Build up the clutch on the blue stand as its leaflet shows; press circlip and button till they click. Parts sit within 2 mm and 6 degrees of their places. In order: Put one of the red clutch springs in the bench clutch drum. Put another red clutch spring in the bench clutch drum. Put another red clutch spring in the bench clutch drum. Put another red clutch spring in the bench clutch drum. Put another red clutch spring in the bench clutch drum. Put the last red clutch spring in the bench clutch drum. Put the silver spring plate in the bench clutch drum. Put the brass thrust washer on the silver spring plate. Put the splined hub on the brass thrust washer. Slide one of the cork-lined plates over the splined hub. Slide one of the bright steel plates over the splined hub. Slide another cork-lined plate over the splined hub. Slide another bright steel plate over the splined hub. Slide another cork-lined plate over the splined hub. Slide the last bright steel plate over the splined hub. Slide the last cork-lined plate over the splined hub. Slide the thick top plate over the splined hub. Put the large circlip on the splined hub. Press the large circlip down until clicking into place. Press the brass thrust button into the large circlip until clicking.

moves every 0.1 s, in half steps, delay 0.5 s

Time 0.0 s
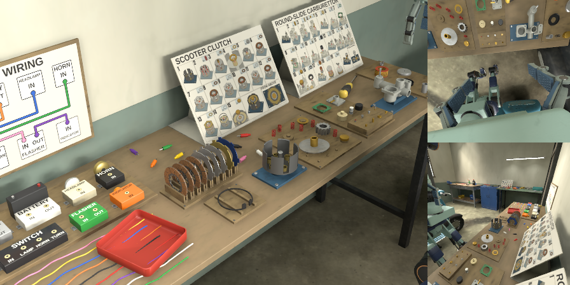C532 R643658646500600500560500580138e665578563

hold
B502502500
B508507500
B515514500
B523521500
B528527500
B532530500
B535533500
B536533500
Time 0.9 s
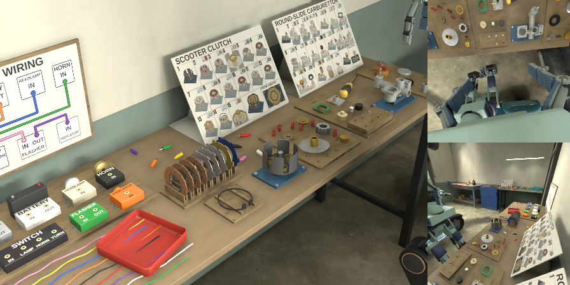C532 R641658646499600500560501580138e663578563

B534532500
B532530500
B527525500
B521520500
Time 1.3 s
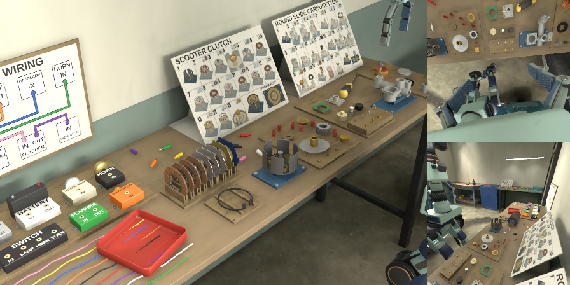C532 R623658644499600500560501580138e648578561

B514513500
B507506500
hold
hold
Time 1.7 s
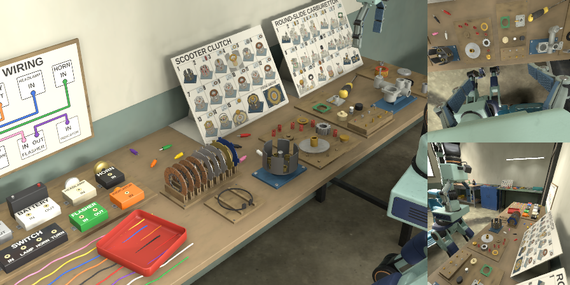C532 R603658642500600500560500580138e627578559

hold
hold
hold
R490516491500502500500
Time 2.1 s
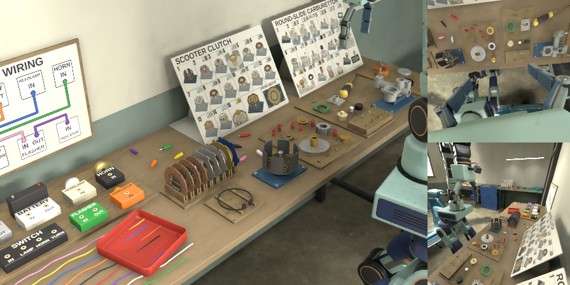C532 R595658641500600500560500580138e618578558

R479536481500506500500
R465556469500510500500
R457572462500512500500
R451580458500512500500
R448584455500514500500
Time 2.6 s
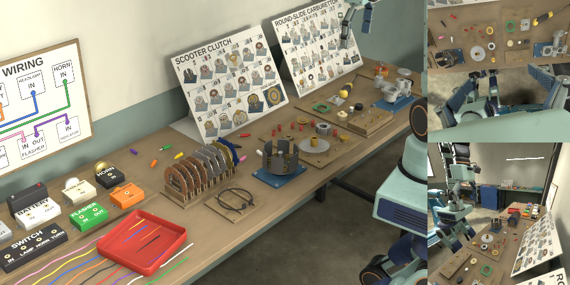C532 R596658641500600500560500580138e618578558

R448586455501514502500
R450586454501514502500
R450584454500514500500
R450582454500512500500
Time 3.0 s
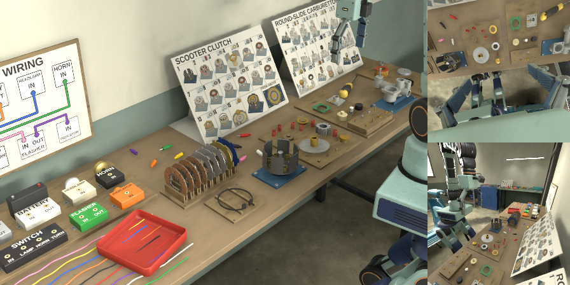C532 R589670635500600500565500576138e617577556

R450584456501512502500
R450582456501514502500
R457570462501512502500
R465556469501508502500
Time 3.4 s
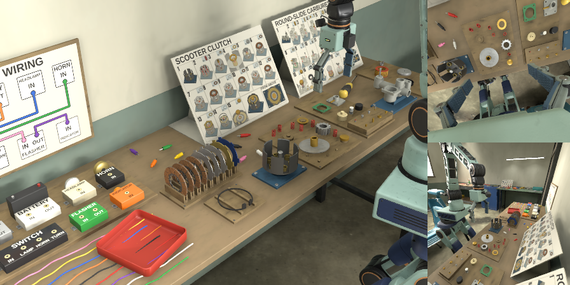C532 R578689625500600500573500568138e613578557

R477538477501506502500
R485524487
R493512494
hold
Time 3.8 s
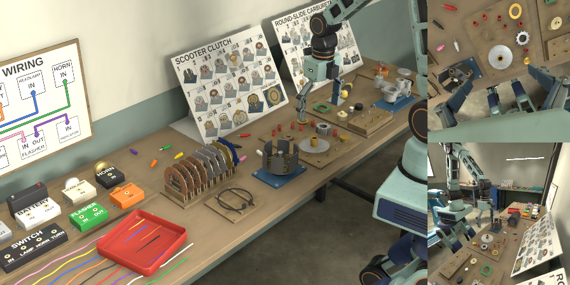C532 R567707616501600500580500560138e606581563

hold
hold
hold
hold
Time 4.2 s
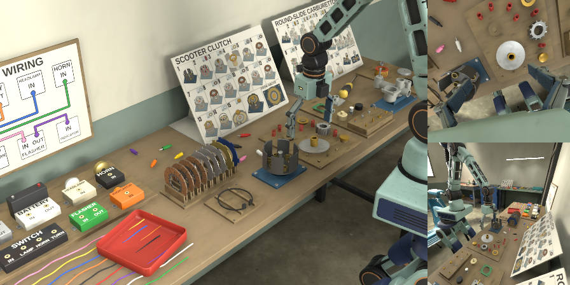C532 R561716611500600501583499556138e601583566

R500500500500502500500
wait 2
R506500519501498502460
R513498540503498503460
R520498566506498504460
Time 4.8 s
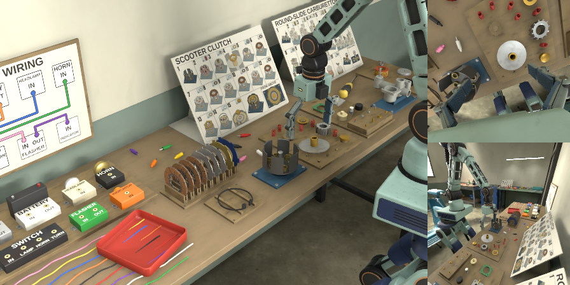C532 R561717611500600500583500556138e601583566

R526500585509496505460
R531500596509496507460
R532500599509496507460
R532500599509496507460
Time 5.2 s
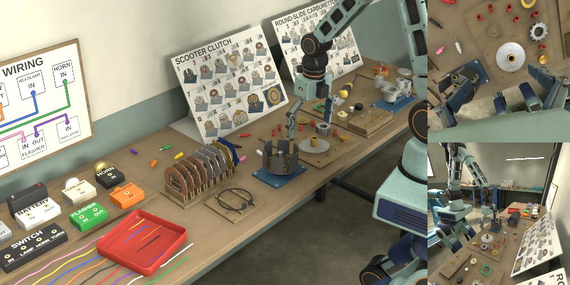C532 R562717613499600501583500556136e601583567

R530502594509496507460
R525514577509496505465
R518526556508498503500
R508528527505500502500
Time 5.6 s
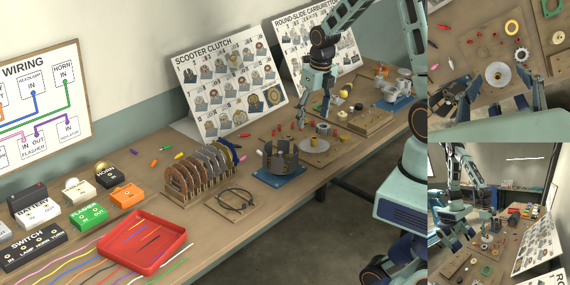C532 R568717632495600507581500559085e604585573

R502522510
R500512500
hold
hold
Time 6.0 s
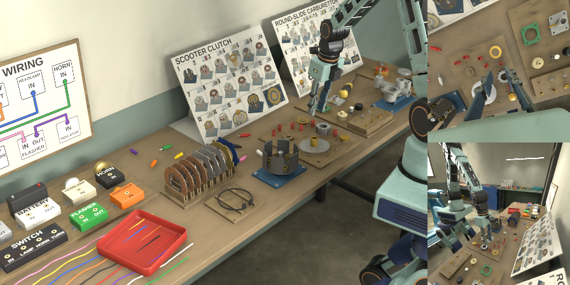C532 R574719650490599512579501561028e607590583

hold
hold
hold
hold
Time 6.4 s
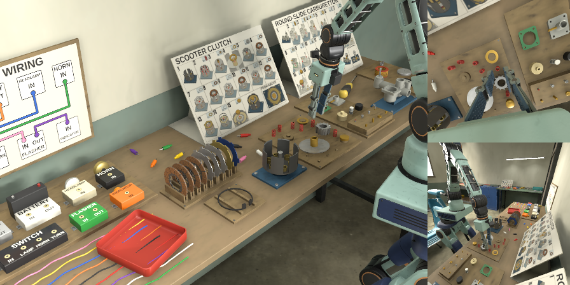C532 R574723653489599513579500561028e607593587

R498512501
R496526500
R494534501
R496534500
R498528501
R500516500
R500506500
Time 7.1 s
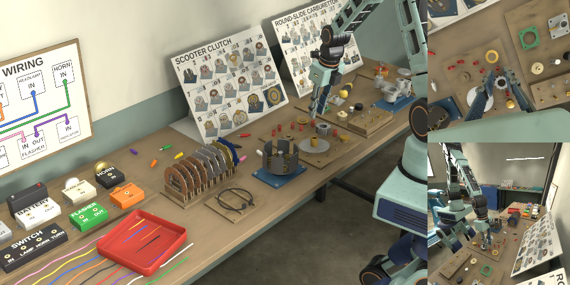C532 R574723653489598514579500561028e607593587

hold
hold
R500500500500500500481
hold
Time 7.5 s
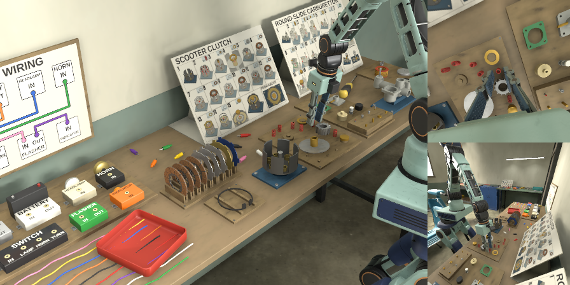C532 R573731653490599514579500561028e605596591

hold
hold
hold
hold
hold
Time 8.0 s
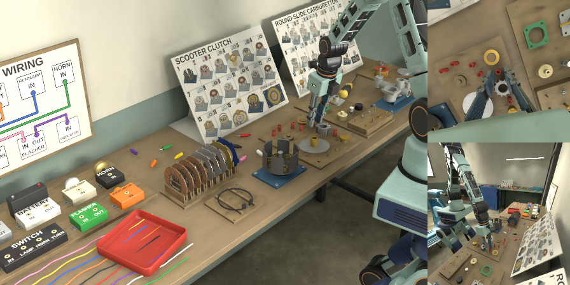C532 R573731653489599514579500561028e605597592

hold
R500480500
R500456500
R498428494
R490410487500502500500
R472420462500508500500
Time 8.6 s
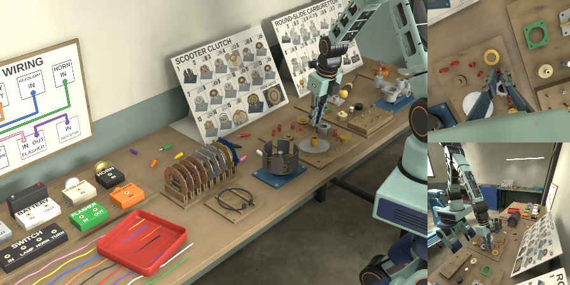C532 R573731653490599514579500561012e605597592

R456442434500514500500e495464434
R444466417499518498500
R439482411497520499500
R439490409498520501500
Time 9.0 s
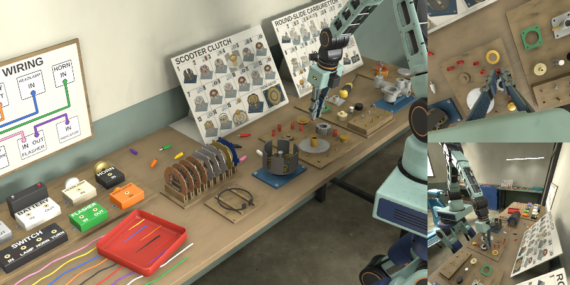C532 R573722653489598514579500561012e607592586

R439490409498520501500
R439488409498520501500
R439488411498522501500
R439490409498522501500
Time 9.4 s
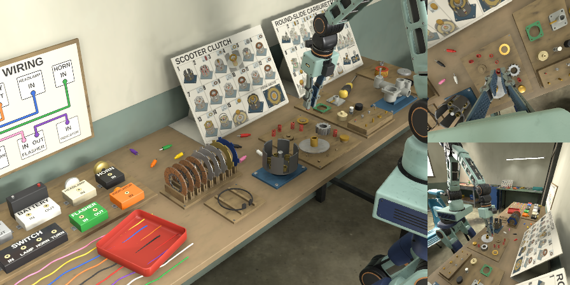C532 R565709640491598516585499553012e606584572

R442492412500520500500
R452500425500516500500
R462508442498512501500
R477516467498508501500
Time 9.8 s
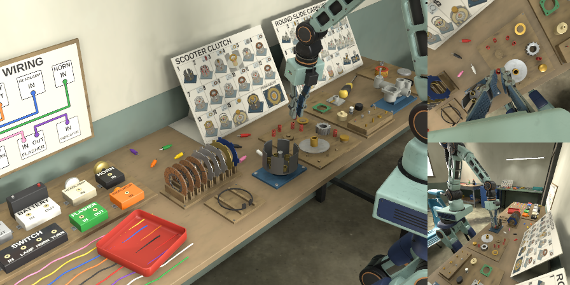C532 R551706620493598516592500539012e602581560

R491520489
R499514498
hold
hold
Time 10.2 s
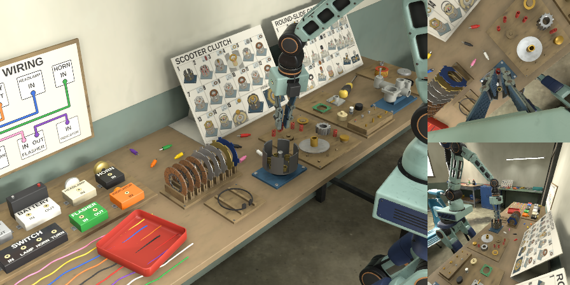C532 R539705601496598518597499525012e598580553

hold
hold
hold
hold
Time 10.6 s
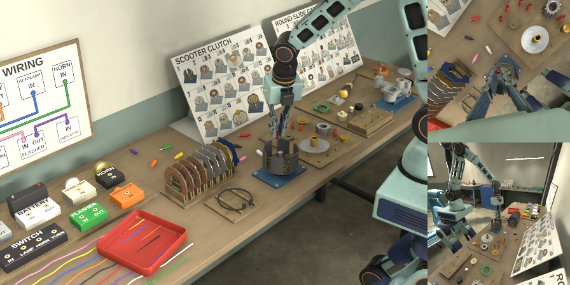C532 R536708597497598517598500522012e595581553

R500518500
R502538499
R502550499
R502552499
R502548499
R502540499
R502528499
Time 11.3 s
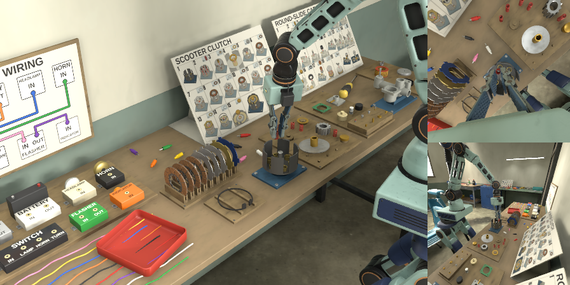C532 R536710597496598517598500522012e594581553

R500520500
R500510500
R500504500
hold
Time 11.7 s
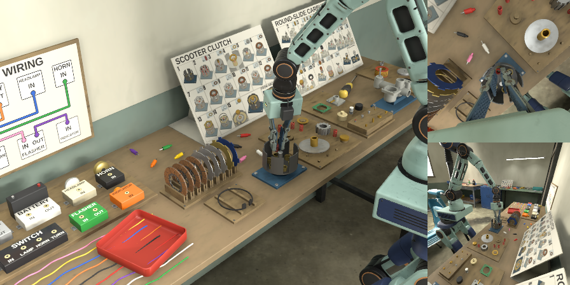C532 R537721597497598517598500522012e587585557

hold
R500500500498500501510
R500498500498500501506
R500498500500500500500
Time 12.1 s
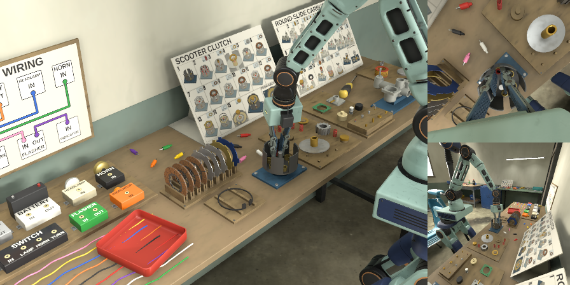C532 R537725597496598517598500522012e584587558

hold
hold
hold
hold
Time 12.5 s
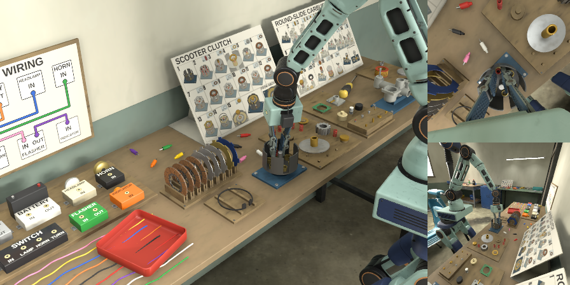C532 R537725597496599517598500522020e584587558

hold
R500478500
R501454502500500500510
R502428510498500501500
R502418525495500498500
R507444562489500496500
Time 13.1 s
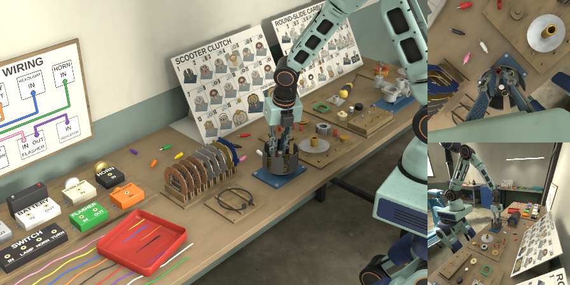C532 R537725597496598517598500522018e585587558

R512484593482500495500
R517508608481500495500
R517512610481500495500
R517512610481500495500e488552597
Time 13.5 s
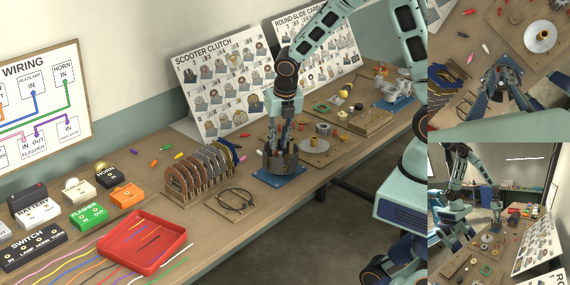C532 R537716598496599516598501522026e591583556

R516516611481500495500
R516518607483500496500
R515522600483500496500
R511538576488500497500
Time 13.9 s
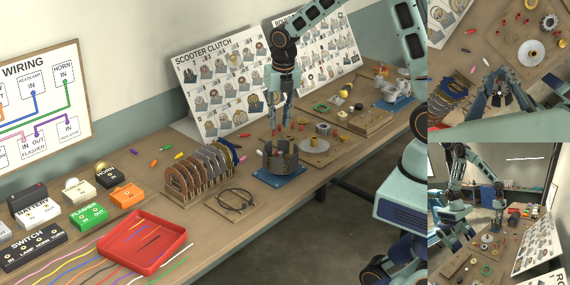C532 R539709615499600505598500522028e592586566

R508552549493500499500
R502546521
R501530506
R498514501
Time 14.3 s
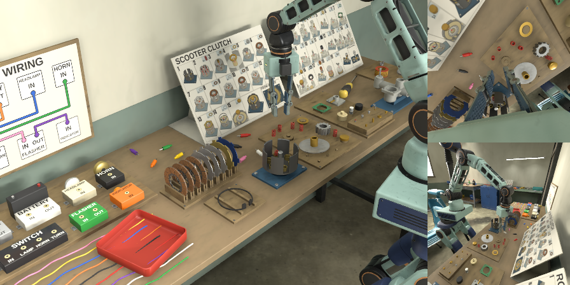C532 R542712639502599490597500522028e589600587

hold
hold
hold
hold
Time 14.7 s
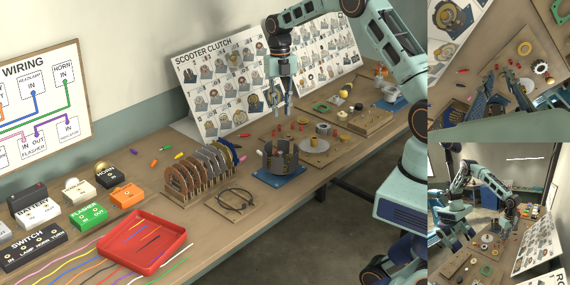C532 R544721651504598482597500522028e586613599

hold
hold
R497512497
R494526496
